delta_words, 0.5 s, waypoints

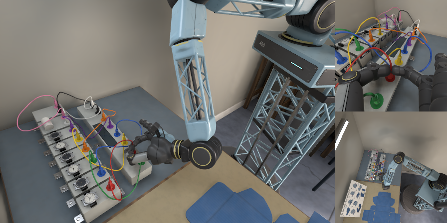R -82 538 479, -85 39 36, 39 1 92, 0, tips 0 -13 156, 30 108 170, 0 9 158, -30 107 171. Base. Camera 612, 6 61 79, 100 -9 0

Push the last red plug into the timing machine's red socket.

R right 2 down 16 away 1 tipright 1 open 1t500519489i500488505m500470478r500501500 B500500500
